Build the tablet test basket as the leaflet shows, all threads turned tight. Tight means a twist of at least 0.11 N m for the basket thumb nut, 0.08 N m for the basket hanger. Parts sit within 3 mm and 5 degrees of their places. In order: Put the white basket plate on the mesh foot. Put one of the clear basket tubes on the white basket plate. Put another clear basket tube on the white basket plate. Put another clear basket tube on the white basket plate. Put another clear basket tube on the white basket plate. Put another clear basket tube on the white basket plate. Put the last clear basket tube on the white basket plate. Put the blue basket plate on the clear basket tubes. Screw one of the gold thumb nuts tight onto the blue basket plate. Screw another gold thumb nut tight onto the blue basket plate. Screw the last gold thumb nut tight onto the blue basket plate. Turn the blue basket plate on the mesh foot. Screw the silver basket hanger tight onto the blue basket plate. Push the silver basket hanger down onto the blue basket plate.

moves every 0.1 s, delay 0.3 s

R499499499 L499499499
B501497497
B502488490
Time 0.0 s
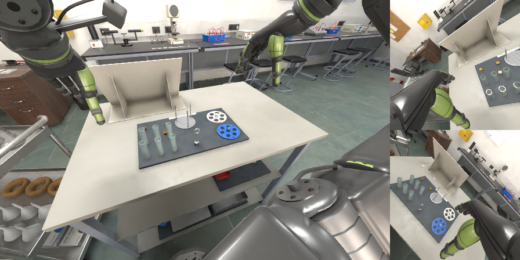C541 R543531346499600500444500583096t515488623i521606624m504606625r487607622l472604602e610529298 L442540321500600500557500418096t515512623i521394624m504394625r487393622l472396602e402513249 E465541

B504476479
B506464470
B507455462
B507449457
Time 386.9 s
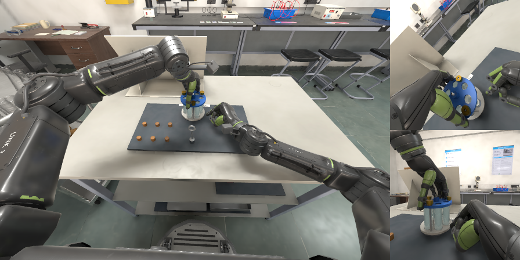C548 R515595359437559551517447583000t521544581i517546624m506543574r490541566l478539560e610587279 L498580368501600500474500404091t513509624i522401625m504404626r488406621l473411609e422545314 E502548

L499500493500490500500t502481504i500514502m500506500r500503500
Lt501477505i499515502m500507500r500503500
Li499516501r500504500
L500501499501500501500t500482504i499513502m500505499
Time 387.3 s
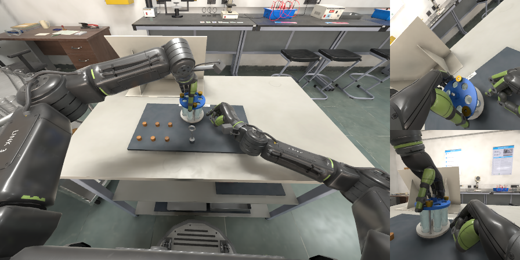C548 R515595359437559551517447583000t521544581i517546624m506543574r490541566l478539560e610587279 L497579365501600500493500400092t514511623i522402625m504405626r488406621l473412609e423544314 E502548

Lt500487503i499510501m500503499
Lt500490503i499507501m501501499
Lt501491503i499505501m501500499
Li500497500m500495499r500491500l499489496
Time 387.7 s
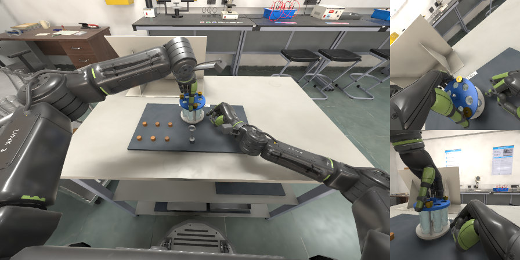C548 R515595359437559551517447583000t521544581i517546624m506543574r490541566l478539560e610587279 L497579365501600499496499400090t514511623i522404626m504407627r487409621l473411609e424544315 E502548

Lt501498500i500491499m499493500r500491500l500492497
Lt501500500r500492500l500493497
Ll500496498
hold
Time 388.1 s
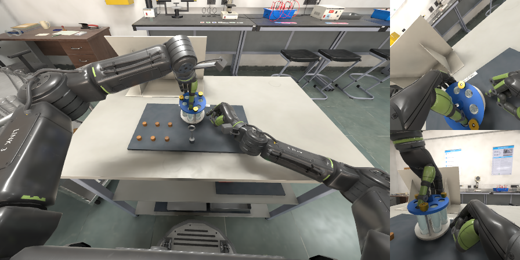C548 R515595359437559551517447583000t521544581i517546624m506543574r490541566l478539560e609587279 L497578365500600499496499400084t514505625i521407626m504405625r488405622l473406608e424543315 E502548

hold
L500495499t501501499
L500491499
L500487499
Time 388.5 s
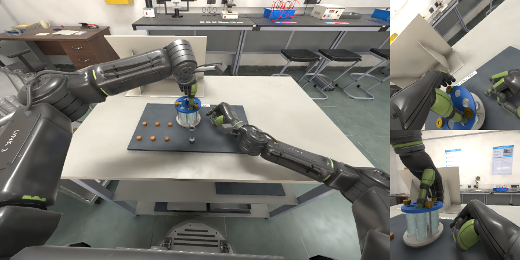C548 R515595359437559551517447583000t521544581i517546624m506543574r490541566l478539560e609587279 L497580365500600500496500400089t514505625i521401625m504401626r488400622l473403606e424544314 E502548

L500486499
L499480499
L499471500e504483499
L499473500
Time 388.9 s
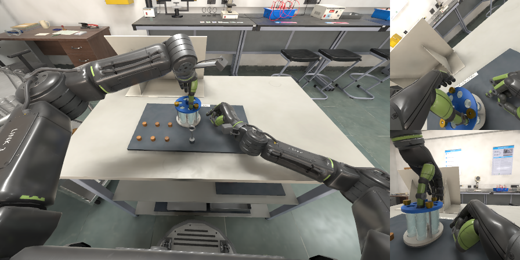C548 R515595359437559551517447583000t521544581i517546624m506543574r490541566l478539560e609587279 L497576365500600500496500400089t515506624i521401625m504401626r488400622l473403606e424543314 E502548

L499487499
Ll499498499
hold
L500499499
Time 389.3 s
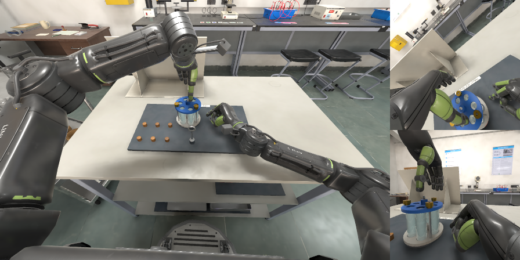C548 R515596359437559551517447583000t521544581i517546624m506543574r490541566l478539560e609587279 L497567365500600500495500400090t515506624i521401625m504401626r488400622l473403606e425537314 E502548

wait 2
L499499499i501498500m501499500r500502500
Lt500503500i502496500m501497500r500523498l501508503
Lt500505500i502496500m502495500r501550480l503535501
Lt500505499i502496499m502494500r502554456l507556478
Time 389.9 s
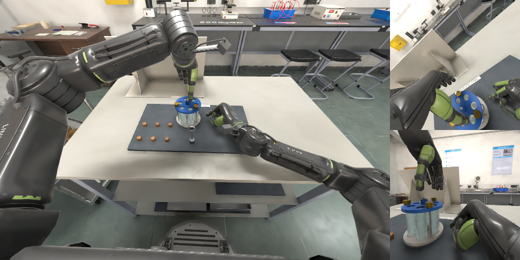C548 R515596359437559551517447583000t521544581i517546624m506543574r490541566l478539560e609587279 L497567365500600500495500400090t515506624i521401625m504401626r488400622l472403606e426537314 E502548

Lt500503499r502534452l506546454
Ll502520456
Lr501501489l500502477
Lr501500497l500499492
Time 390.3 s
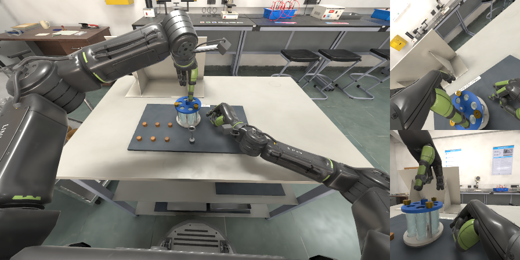C548 R515596359437559551517447583000t521544581i517546624m506543574r490541566l478539560e609587279 L497567365500600500495500400096t515511623i523396625m506395626r489457590l478453597e426537314 E502548

Lr500500498l500499497
Lr500499496l500499497
hold
hold
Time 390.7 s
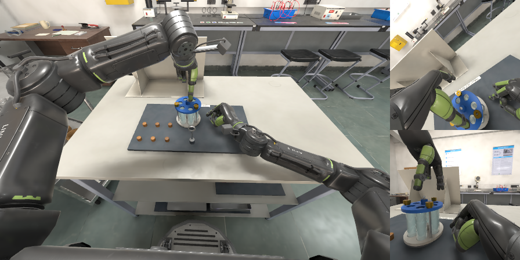C548 R515596359437559551517447583000t521544581i517546624m506543574r490541566l478539560e609587279 L497567365500600500495500400096t515512623i524396625m506394626r490461570l479462562e426537314 E502548

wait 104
R499499500500498500500 L499499499500499500500t500498501i500501501m500501500
R497499505500488500500 L499499500501495500500t500483502i500512501m500512500
R495500510500477500500 L499499502501490500500
R494500512500471500500 L499499503501488500500t500487500i500511499m500511499
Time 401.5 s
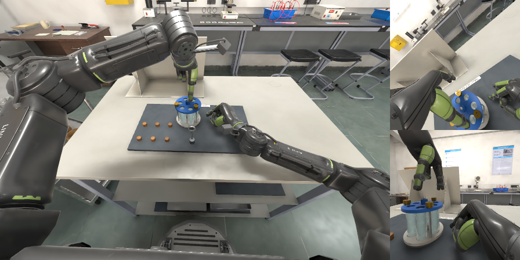C548 R515596359437559551517447583000t521544581i517546624m506543574r490541566l478539560e609587279 L497567365500600500495500400096t515512623i524396625m506394626r490460566l478461559e426537314 E502548

R494499513501470500500 L499500502502488501500t500492499i500509499m500511499
R494498513501470501500 L498500502502488501500t500490500i500511500m500512500
R494498512500472501500e483466529 L498499502502488500500t500486500i500513500m500512500
R497498507500483500500 L497499502502488500500t500488500i500512500m500512500
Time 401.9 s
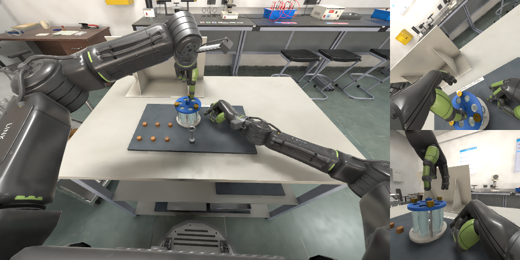C548 R513596362425559531493447584000t521544581i517546624m506543574r490541566l478539560e612579281 L497567366500600501508501400073t515496625i523409626m506406626r490460566l478461559e428537314 E502548

L498500501501488501500t500491500i500512500m500512500
L499500501501488501500t500491500i500512500m500512500
L499499502502488501500t500491500i500505500m500511500
L499500502502488501500t500497500i500505500m500505500e512495500
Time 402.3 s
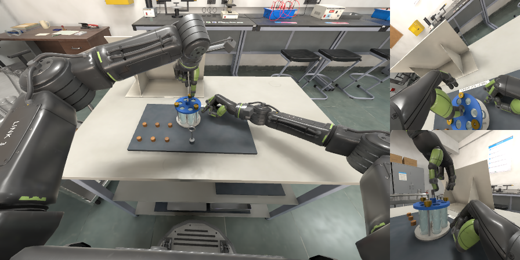C548 R511596366419558503464446576000t521544581i517546624m506543574r490541566l478539560e607566291 L496568367499600504525504403045t515482625i523423625m506421625r490460566l478461559e432536315 E502548

L498500502502488500500t500496500m500503500e511491499
L498500502502488500500t500495498i500504499m500502499e512490499
L498500502501489501500t500498500i500501500m500501500
L498505501501492501500
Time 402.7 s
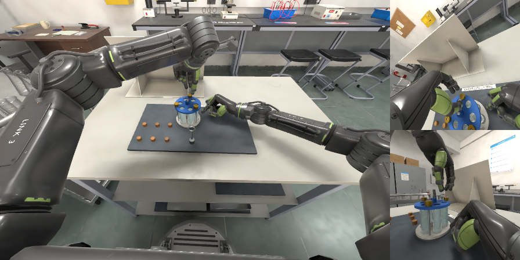C548 R511596366419558502463446576000t521544581i517546624m506543574r490541566l478539560e607566292 L496568369497600506542507410024t515473625i524433625m506434625r490460566l478461559e437535315 E502548

L499510501501495500500
L499508500500497500500
hold
hold
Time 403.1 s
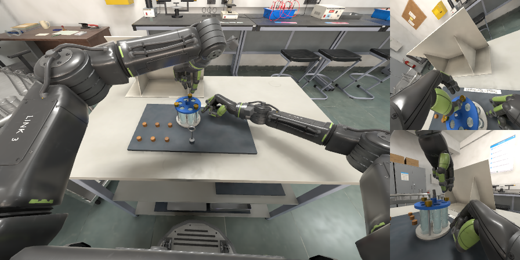C548 R511596366419558502463446576000t521544581i517546624m506543574r490541566l478539560e607566292 L495569370495600507556509417020t515471624i524436625m506435625r490460566l478461559e441532315 E502548

hold
R493501497 L499503498
R487504495 L499507498
R486505495 L499509499
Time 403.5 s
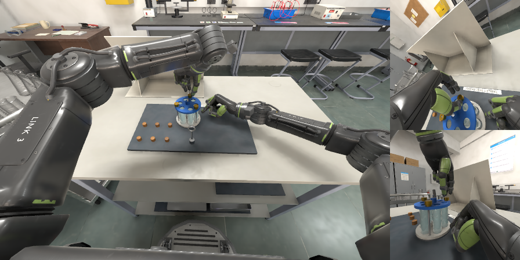C548 R511596366419558502463446576000t521544581i517546624m506543574r490541566l478539560e607566291 L495571370495600507558509419021t515471625i524436625m506435625r490460566l478461559e442534316 E502548

R489505496 L499508499
R494506498 L499505498
R498507498
R500505499 L499499499
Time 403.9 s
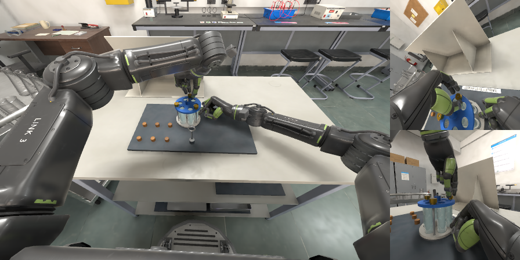C548 R507598365419558502463446576000t521544581i517546624m506543574r490541566l478539560e605568292 L495575370495600507558509419021t515471625i524436625m506435625r490460566l478461559e442535316 E502548

Ri500502501
hold
R499505500i500501500
hold
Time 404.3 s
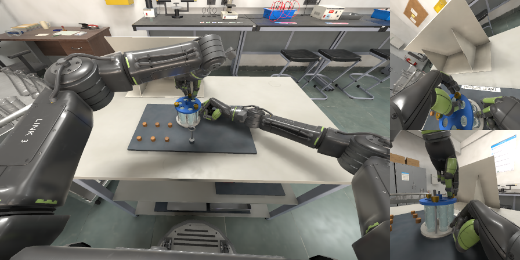C548 R506599365418558502464445575000t521544581i517548625m506543574r490541566l478539560e605570293 L495576370495600507558509419021t515471625i524436625m506435625r490460566l478461559e442536316 E502548

Ri500499500
Ri500497499
L498500500
Ri499498499
L499499500
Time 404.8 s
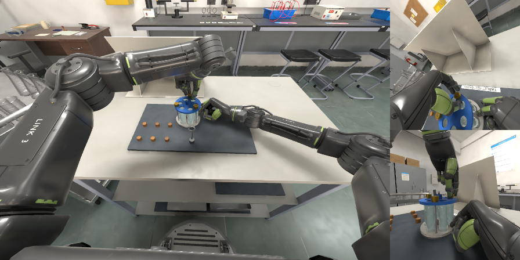C548 R506599365418558502464445575000t521544581i518549625m506543574r490541566l478539560e604570293 L495576370495600507558509419021t515471625i524436625m506435625r490460566l478461559e442536316 E502548

hold
hold
Ri500497499 Lt500495500i500505500m500505500
hold
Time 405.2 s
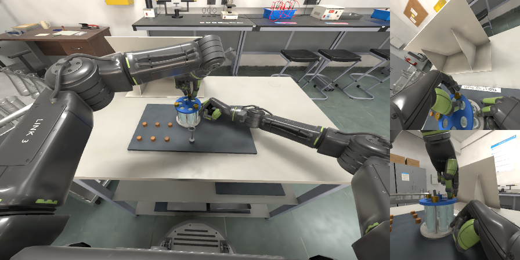C548 R506599365418558502464445575000t521544581i517549625m506543574r490541566l478539560e604570293 L495576370495600507558509419021t515471625i524436625m506435625r490460566l478461559e442536316 E502548

Ri500496499 Lt500494500i500506500m500505500
Ri500497499 Lt500495500i500506500m500505500
Lt500500499i500506500m500501500
Ri500498499 Lt500494498i499502499m500502499
Lt501487496i499504498m500505497r500500498l501500498
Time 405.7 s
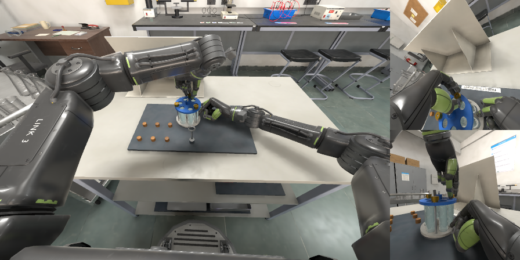C548 R506599365418558502464445575000t521544581i517548625m506543574r490541566l478539560e604570293 L495576370495600507558509419012t515468625i524440626m506439626r490460566l478461559e442536316 E502548

Ri500497499 Lt502482495i498506497m500507497r500500497
Ri500497499 Lt501486496i499506498m500506498r500500497l501500497
Lm500506497r500500497
Ri500498499 Lr500500497l501500498
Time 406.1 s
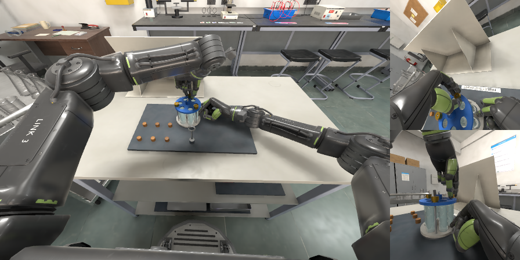C548 R506599365418557502464445575000t521544581i517548625m506543574r490541566l478539560e604570293 L495576370495600507558509419009t515466624i524442626m506441625r490460565l479461558e442536316 E502548

Li499507497r500500497l500500498
Ri500496499 Lr500500497l500500498
Ri500497499 L498499500500511500500t501486495m499507497r500500497l500500498
Ri500496499 L498499500500529499500r500499497l500499498e467497496
L497499499500542499500t501485495l500499498
Ri500497498 L497499499501547499500t500483494i498508497m500507497
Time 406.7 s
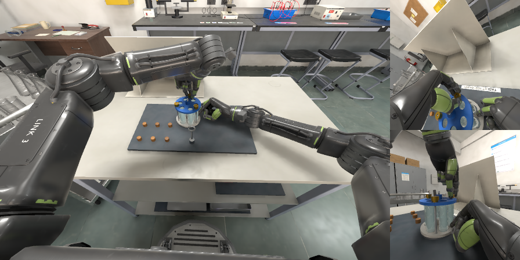C548 R506599365418558502464445575000t521544581i517549625m506543574r490541566l478539560e604570293 L495576370495600507558509419009t515466625i524442625m507441625r490460560l479461554e442536316 E502548

L497499499501547500500t498483494m500507497r499499499l500499499
Ri500498499 L497499500500548500500t496484494
Ri500499499 L498498500500538499500t495484494r499499499l500499499
L499498500501519499500
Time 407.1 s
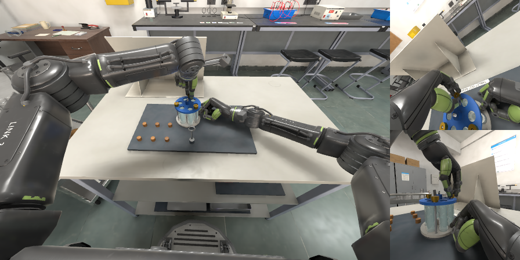C548 R506599365418558502464445575000t521544581i517548624m506543574r490541566l478539560e604570293 L495576370499600508509508401007t519465624i524443625m506442625r491459557l479460552e426537314 E502548

Lt494485494i497511496m500503498r500498499
hold
hold
hold
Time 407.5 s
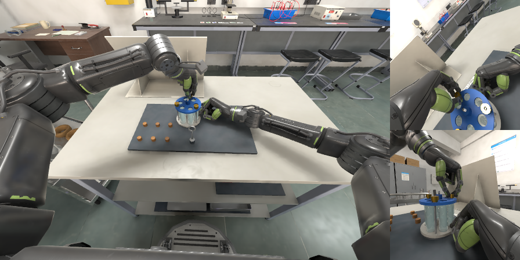C548 R506599365418558502464445575000t521544580i517547624m506543574r490541566l478539560e605570293 L495576370503600508459509409007t519464624i525441626m505444624r490458556l478459551e415542311 E502548

Lt495488496i499509497m501502499
Ri499500500 Lt498496499i500503499m500501500
Lt500501500i500499500m500499500
Lt500503500i499497500m500497500
L500499499t500504500i499496500m500495500
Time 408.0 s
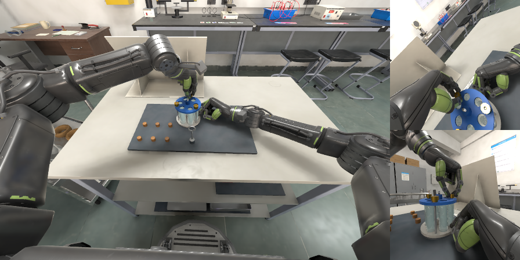C548 R506599365418558502464445575000t521544580i517547624m506543574r490541566l478539560e605570293 L495576370504600508459509409007t519464624i524441626m505444624r490457556l478458551e415542311 E502548

hold
hold
Lt499501500i500499500m500498500r500501502l500501501
Lt498501500r500502504l500501504
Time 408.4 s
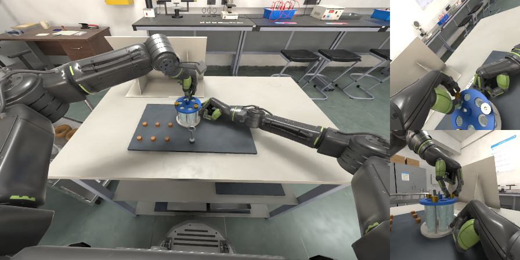C548 R506599365418558502464445575000t521544581i517548624m506543574r490541566l478539560e605570293 L495576370504600508459509409013t519468624i524438626m505441624r490457556l478458551e415542311 E502548

Lt497501500m501498501r500503505l500501503
Lt497501500r500501506l501501505
Lt498501500
Lm500499500r500499503l500500503
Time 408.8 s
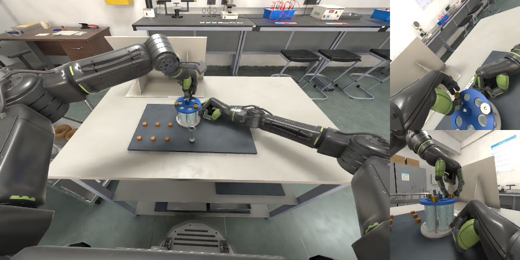C548 R506599365418558502464445575000t521544580i517548624m506543574r490541566l478539560e605570293 L495576370504600508459509409018t518470624i523435626m505437624r490459559l478460553e415542311 E502548

Ri499500500 Lr500500502l500500502
Lr500500502l500500502
Lt500495500i500506500m500505500r500501502l501501502
Ri500499500
Li500506500m500505500
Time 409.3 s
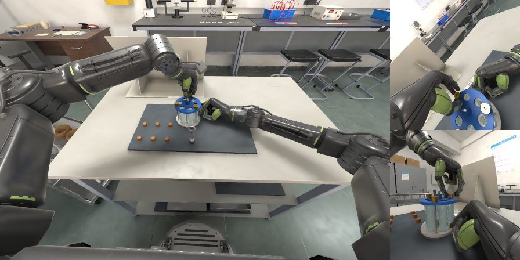C548 R506599365418558502464445575000t521544581i517548625m506543574r490541566l478539560e605570293 L495576370504600508459509409020t515471624i523435626m506436625r490459565l478460558e415542311 E502548

Li500502499m500501500
Lt500491497i499506498m500505498r500500499l500500499
Ri500498499 Lt502480493i498511496m500509496r500500497l500500497
Lt503473488i497515494m499513493l501500497
Ri500497499 Lr500500497
Ri500497499 Lt502474489i498515494m499513494r500500497l501499497
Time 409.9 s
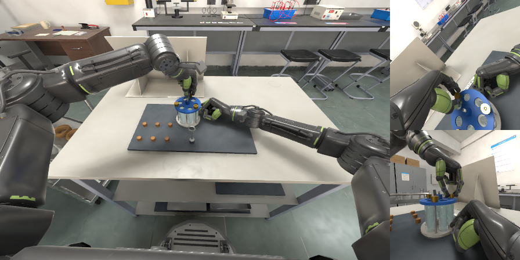C548 R506599365418558502464445575000t521544581i517549625m506543574r490541566l478539560e605570293 L495576370504600508459509409011t516467624i524440626m506440626r490460566l479461560e415542311 E502548

Li498516494m500512495
Lt501475489m501511495r500500497l500500498
Ri500497499 Lm501509495r500500497l500500498
Ri500496499
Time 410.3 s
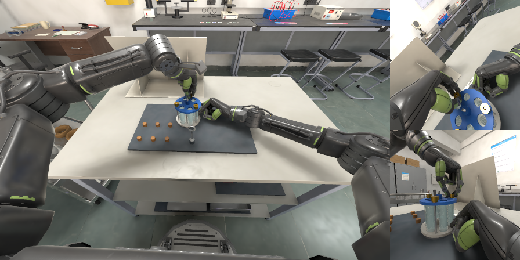C548 R506599365418558502464445575000t521544581i517549625m506543574r490541566l478539560e605570293 L495576370503600508459509409007t517464623i524441625m505442624r490460562l479461556e415542311 E502548

L501499499500506500500e498499499
Ri500497499 L501499499500517500500t499475489r500499498l500499498
Ri500498499 L501499499499524499500
L501499498499527499500
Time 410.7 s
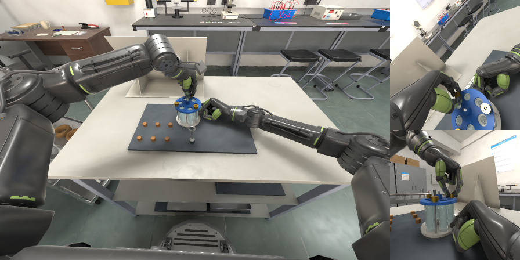C548 R506599365418558502464445575000t521544581i517548625m506543574r490541566l478539560e605570293 L495576370503600508459509409007t518464624i525441626m506443624r490460559l479460553e415542311 E502548

Ri500499500 L501499498500528500500i495517493m499509496r499499499l500499499
Ri500498499 L501499498500527500500
Ri499500500 L501499497500521499500t504477490i496519492m500507497r500498499
L501499497500511499500
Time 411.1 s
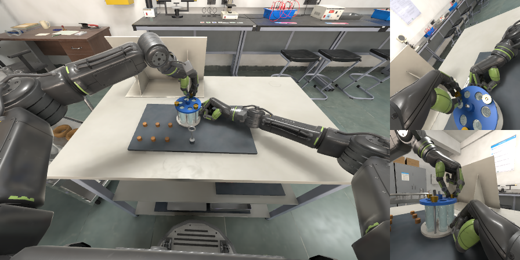C548 R506599365418558502464445575000t521544580i517546624m506543574r490541566l478539560e605570292 L495576370506600506434508425007t516464623i525440626m506444624r490459557l479459551e413545310 E502548

L501500497500504500500
L501500497i496521492m500504498
Ri499500500
hold
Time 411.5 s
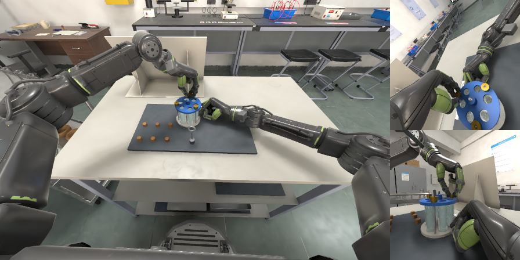C548 R506599364418558502464445575000t521544581i517547624m506543574r490541566l478539560e605570292 L495576371508600505416509447005t516463623i524439626m506446623r490458556l478459551e413548311 E502548

hold
Lt500488496i497510497m500502499
Ri500501500 Lt500501500i499500500m500501500
Lt500502500i500498500m500498500
Lt500504500i500496500m500496500
Ri499501500 Lt500505500i500495499m500493500r500501502l500501501
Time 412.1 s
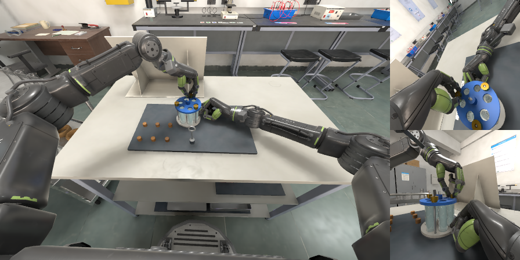C548 R506599364418558502464445575000t521544581i517547624m506543574r490541566l478539560e605570292 L495576371508600505415509448005t516463623i526440626m506446623r490457556l478459551e413548311 E502548

Lt499506501i499496499m501492501r500503503l500502505
Lt499503501i498499499m501492501r500502506
Lm501496501r500501504
Li499502500m500499501r500500503l501500502
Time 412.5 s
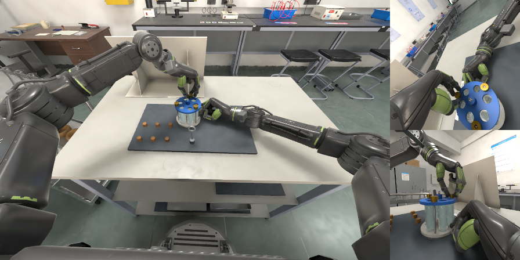C548 R506599364418558502464445575000t521544580i518547624m506543574r490541566l478539560e605570293 L495576370508600505415509448014t516468623i526435626m505441624r490458556l478459551e414548311 E502548

Lm500501500r500500502l501500502
Ri499501501 Li500501500r500500502
Lm500501500r500500502l500500502
Ri499503501 Lr500500502l500500502
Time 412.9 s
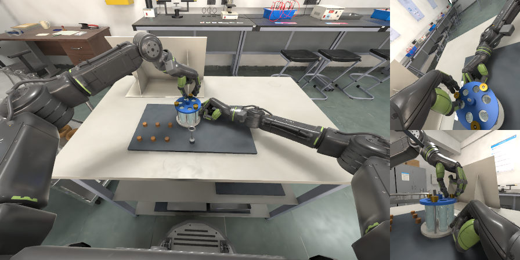C548 R506599365418558502464445575000t521544580i517547624m506543574r490541566l478539560e605570293 L495576370508600505415509448021t515471624i524435625m506434625r490460562l478461556e414548311 E502548

Ri499500500 Lr500500502
Ll500500501
Ri499500500 L500499500500490500500
L501499500500474500500e496484497
